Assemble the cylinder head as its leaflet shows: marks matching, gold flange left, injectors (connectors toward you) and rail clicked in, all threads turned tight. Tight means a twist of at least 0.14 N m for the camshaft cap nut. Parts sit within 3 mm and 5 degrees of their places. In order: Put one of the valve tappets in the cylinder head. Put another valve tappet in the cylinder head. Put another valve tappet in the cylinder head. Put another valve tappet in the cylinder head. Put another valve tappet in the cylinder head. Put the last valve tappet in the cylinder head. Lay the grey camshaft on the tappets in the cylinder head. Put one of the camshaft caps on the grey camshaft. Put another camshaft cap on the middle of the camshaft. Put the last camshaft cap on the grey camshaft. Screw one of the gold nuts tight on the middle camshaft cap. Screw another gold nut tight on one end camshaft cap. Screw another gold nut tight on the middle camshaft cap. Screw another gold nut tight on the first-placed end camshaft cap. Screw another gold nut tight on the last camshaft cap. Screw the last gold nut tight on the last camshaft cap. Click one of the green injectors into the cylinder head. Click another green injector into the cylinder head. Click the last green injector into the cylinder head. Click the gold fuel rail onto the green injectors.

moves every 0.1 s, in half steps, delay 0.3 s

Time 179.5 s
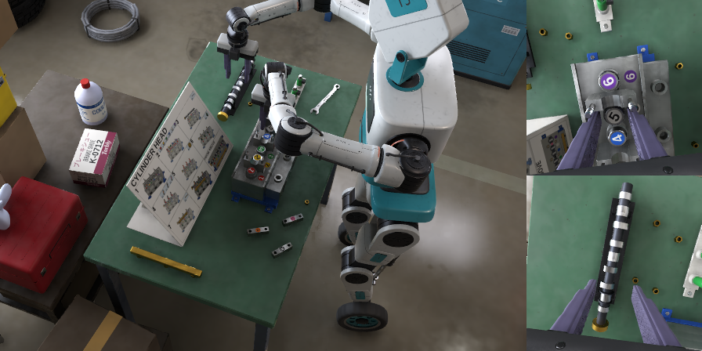C556 R494905619500600500596500470056e563835646 L523903562500600500594500466042e532818490

R499538515499504502500 L500460496
R497554520500504500500 L500440489
R496556516500504500500 L497432469500494500540e501456464
R498542506 L494434438500488500540e499452435
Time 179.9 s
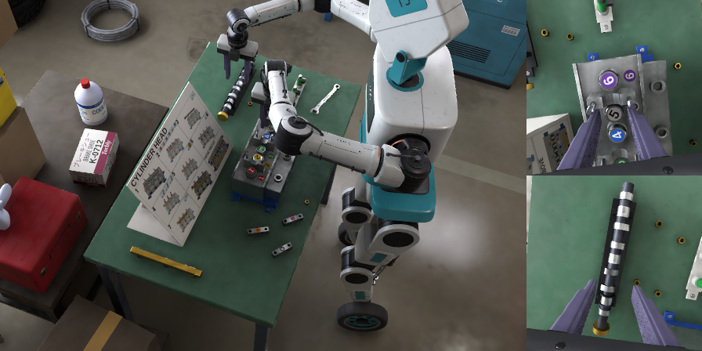C556 R493911621500600500595500469056e564837647 L523897561500600500594500466042e532815489

R500522500 L490444407500484500540e499460408
R500508500 L489460387500480500540e503470390
L489478376499476497529e510482382
L489492372499476497500e519492381
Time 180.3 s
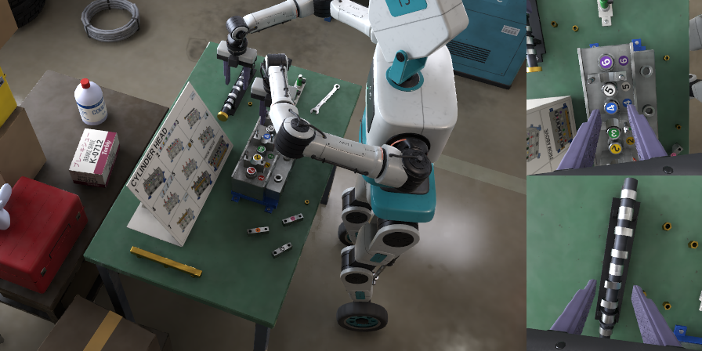C556 R493919622500600500595500467056e564840646 L521884546499600501597501475072e532806475

L489506370498476499500e527500384
L489518370498476499500e534508389
L489528372498476499500e540516395
L488538374499478497500e544528401
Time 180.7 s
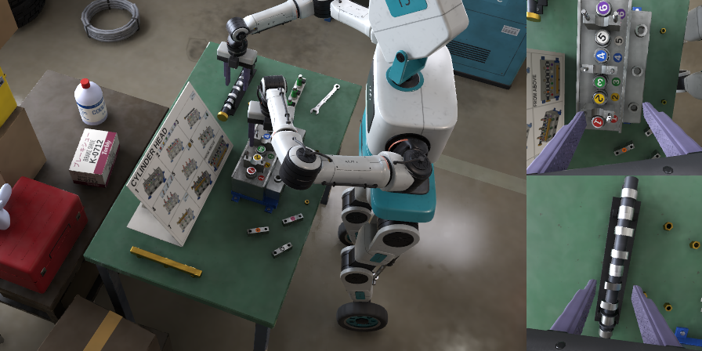C556 R493919623500600500595500467056e564841646 L519882521499600501600501491090e536804448

L488546380499478497500e546530413
L489556387498480499500
L493560405498482499500
L495558430498486499500
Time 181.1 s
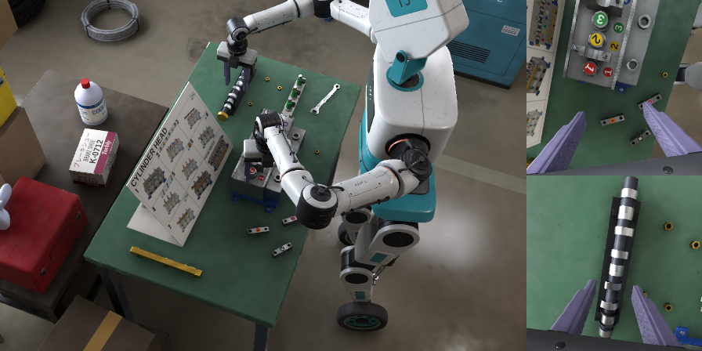C556 R493919622500600500595500467056e564840646 L516891491500600501599500511090e546809426

L495550456497492501500
L497536480
L500520494
L501508498
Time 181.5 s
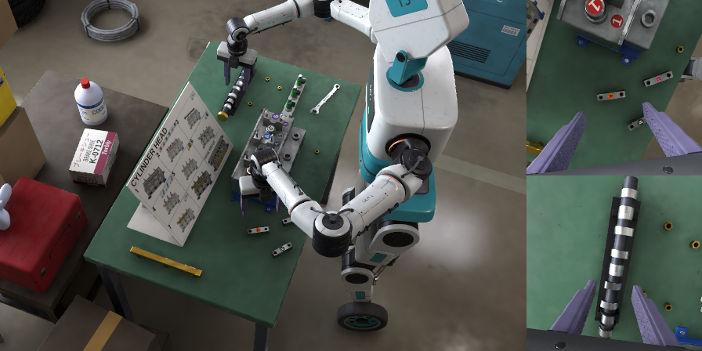C556 R493919622500600500595500467056e564840646 L515903478500600500598500519090e553816416

L500502500
hold
hold
R497512501501502498500
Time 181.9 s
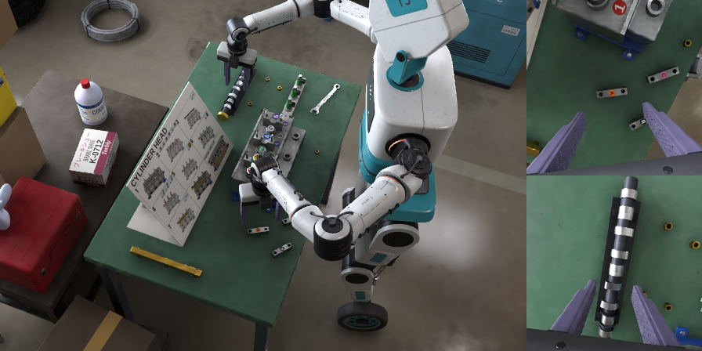C556 R493919623500600500595500467056e564840646 L515905477500600500598500519090e553817416

R497522503
R497528501
R498526499
R500524500
R502522501
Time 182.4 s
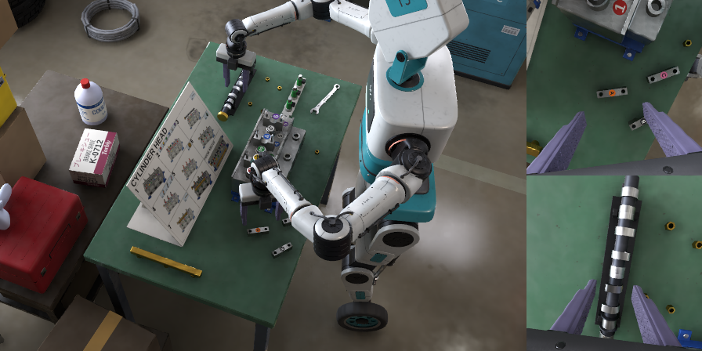C556 R492922623500600500594500466056e563842644 L515905477500600500598500519090e553817416

R500518500
R500512500
R500506500
hold
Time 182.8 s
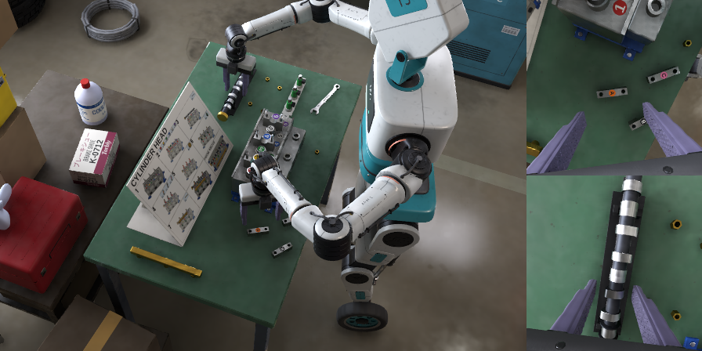C556 R492927623500600500594500466056e563844644 L515905477500600500598500519090e553817416

hold
R500500500500502500460
R500500500500502500460
R500500500500500500460
hold
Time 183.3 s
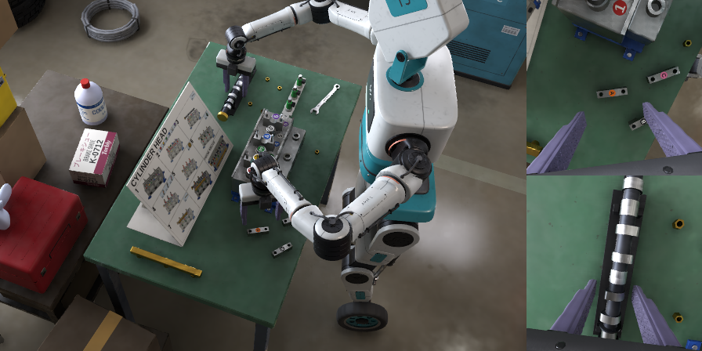C556 R492928623500600500594500466056e563844643 L515905477500600500598500519090e553817416

R500500500500500500460
R500500500500500500471
hold
hold
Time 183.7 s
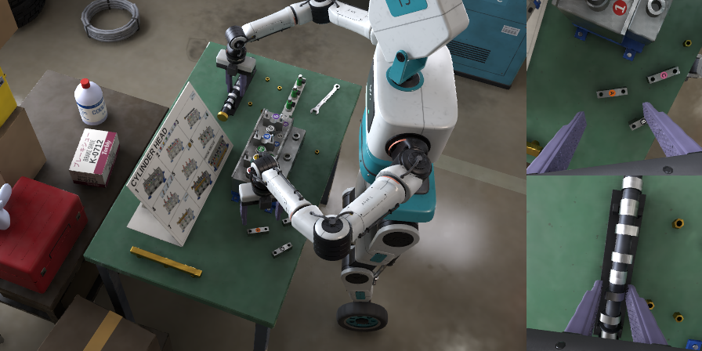C556 R493928623500600500594500466029e563844643 L515905477500600500598500519090e553817416

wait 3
R500488500
R500476500
R498452499
R498432495
R501416485
R507416471
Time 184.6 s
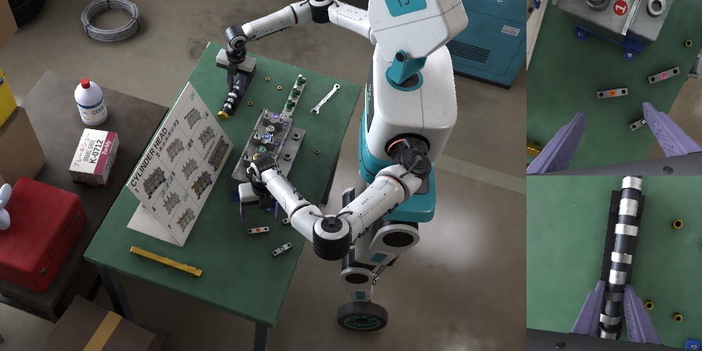C556 R493926623501600500594499466029e563843644 L515905478500600500598500519090e553817416

R512422451
R518430434
R520438424
R520444418
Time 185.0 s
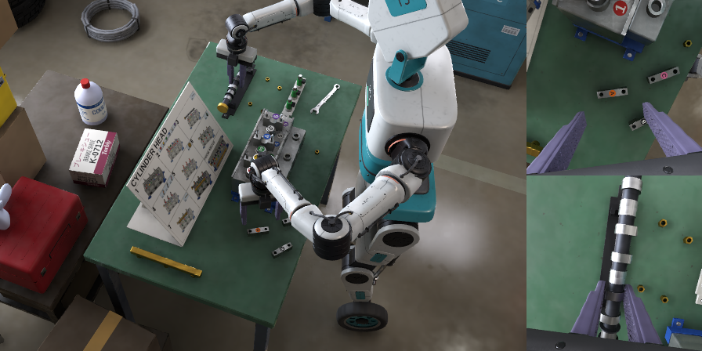C556 R493910619500600500594500466029e563837646 L515905477500600500598500519090e553817416

R521448416
R523450417
R524454415
R524456413
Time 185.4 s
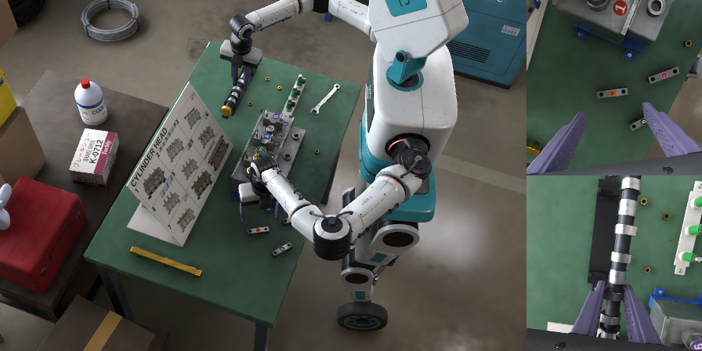C556 R498898600500600500594500466029e560833643 L515905477500600500598500519090e553817416

R524458415
R522458414e472478462
R524462413e467478451
R523462410e470482450
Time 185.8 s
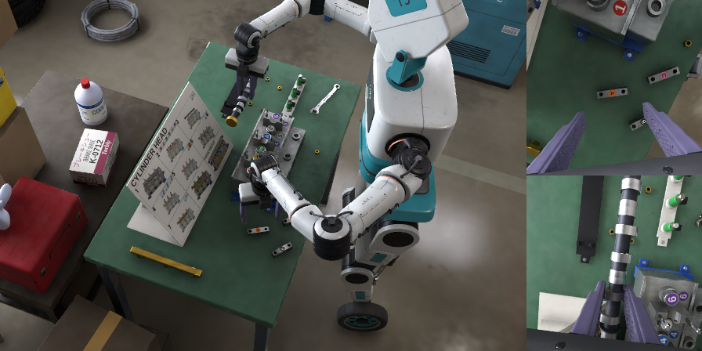C556 R503889581500600500594500466028e554831636 L515905477500600500598500519090e553817416

R525466411e469484446
R525468411e471484440
R524476413e474490439
R523486417e478494440
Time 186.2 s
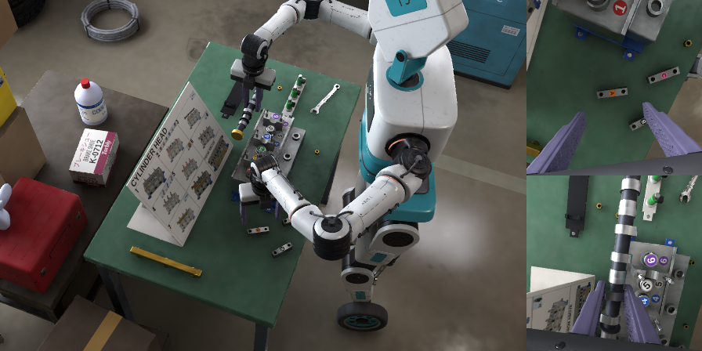C556 R508883564501600500594500466028e547827625 L515905477500600500598500519090e553817416

R518502434e485500449
R514516452e490504464
R508528473e496512483
R503534486e499518491 Le499494502
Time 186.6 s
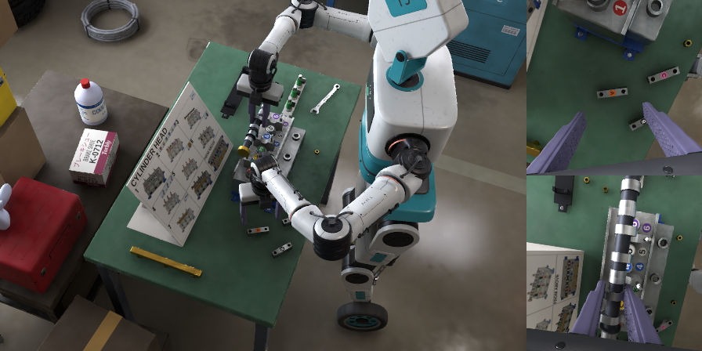C556 R513880546501600500594500466028e542826612 L515905477500600500598500519090e553817416

R501530496e500518496
R503518499e501508503
R501506503502500501500e500502500
Re500496500
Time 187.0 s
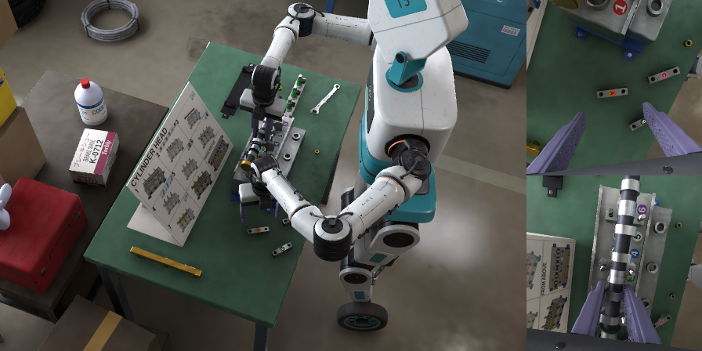C556 R514888540501600500594499466028e542830610 L515905477500600500598500519090e553816416

hold
hold
R503500499
R504508500
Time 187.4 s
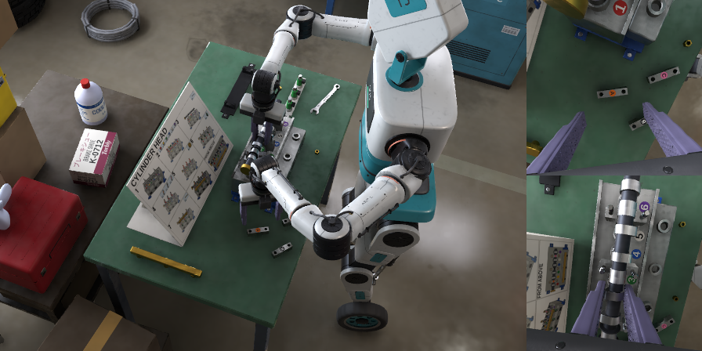C556 R514890540500600500594500466028e542830610 L515905477500600500598500519090e553816416

R504512500
R502514501
R499514502
R500516500
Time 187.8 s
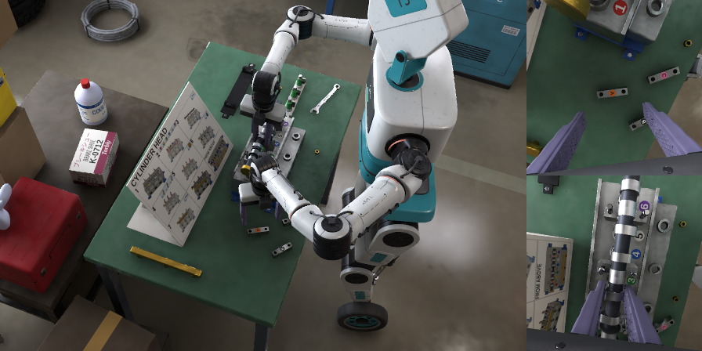C556 R515893540500600500594500466028e542832610 L515905477500600500598500519090e553816416

R500516500
R502514501
R502508501
R500504500
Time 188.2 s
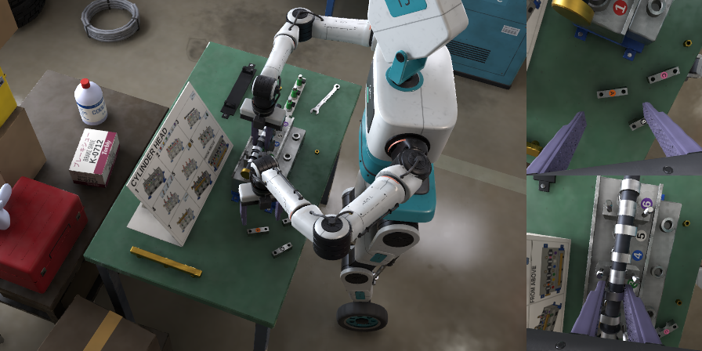C556 R514898540500600500594500466028e542834610 L515905477500600500598500519090e553816416

hold
hold
R501502498498500499524
hold
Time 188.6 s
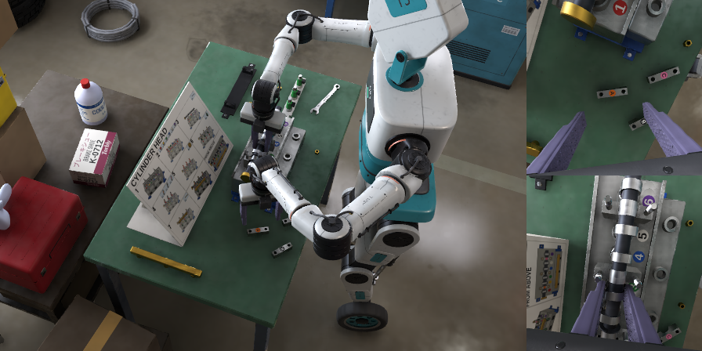C556 R514900541500600501594500466028e542835610 L515905477500600500598500519090e553816416

hold
hold
hold
R501502503
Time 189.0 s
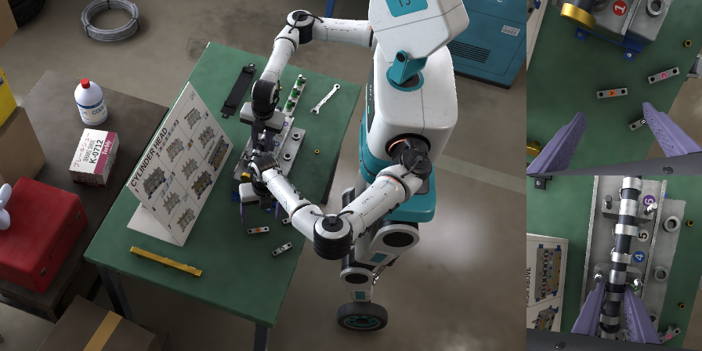C556 R514900540501600501594500466041e542835610 L515905477500600500598500519090e553816416

R501498503 L500502500
R500486500 L499512502
R500470500 L498526506
R500454500 L496550511
